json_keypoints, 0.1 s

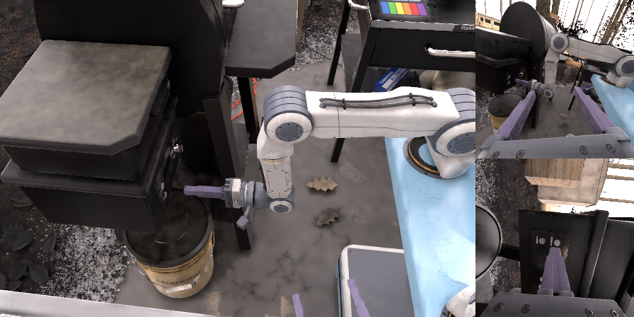R 840 -153 671, 100 0 -3, 3 0 100, 0. L 529 157 877, 22 -96 -14, -91 -26 33, 80. Camera 635 371 1484, 9 -62 -78, -99 -12 -2
{"right": {"points": [720.4, -152.7, 675.1, 839.9, -152.8, 660.9, 840.6, -152.9, 680.9]}, "left": {"points": [502.2, 272.3, 894.0, 483.5, 143.7, 893.5, 574.5, 169.4, 860.8]}}

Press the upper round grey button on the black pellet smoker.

{"right": {"points": [764.6, -152.5, 678.1, 884.6, -152.6, 668.3, 884.6, -152.7, 688.3]}, "left": {"points": [502.1, 272.3, 894.1, 483.4, 143.6, 893.7, 574.4, 169.3, 861.0]}}
